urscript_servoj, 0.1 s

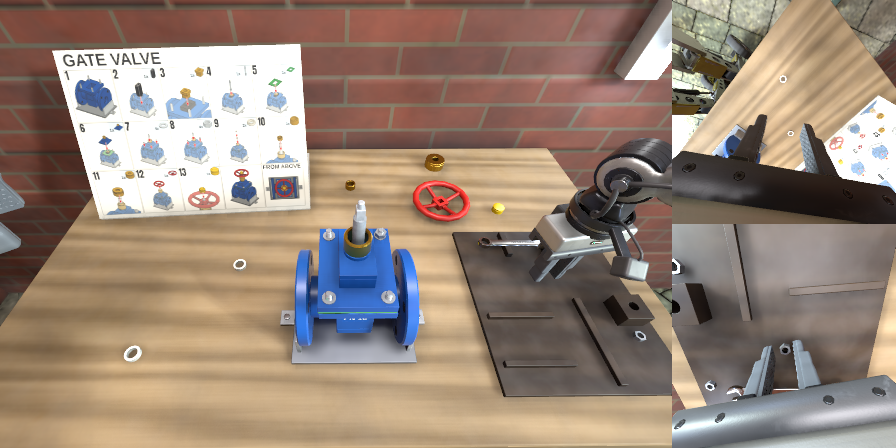R joints 92 66 -116 103 -95 67 -152, 408 -345 28, 0 0 -100, -16 99 0, 24. L joints 146 73 -122 129 -65 97 -7, 301 284 274, 0 0 -100, 87 50 0, 43. Torso joints 351. Base. Head 0 49. Camera 118 0 474, 66 0 -75, 0 -100 0
servoj([1.6130, 1.1544, -2.0305, 1.7905, -1.6509, 1.1622, -2.6550]) # right
rq_move(200) # right
servoj([2.5412, 1.2721, -2.1326, 2.2557, -1.1349, 1.7008, -0.1160]) # left
rq_move(156) # left
set_torso([0.351])
set_base([0.000, 0.000, 0.0000])
set_head([0.0001, 0.8492])

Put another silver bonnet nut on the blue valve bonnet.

servoj([1.5870, 1.1393, -2.0454, 1.7720, -1.6641, 1.1239, -2.6514]) # right
servoj([2.5352, 1.2762, -2.1377, 2.2621, -1.1446, 1.6936, -0.1150]) # left
set_torso([0.355])
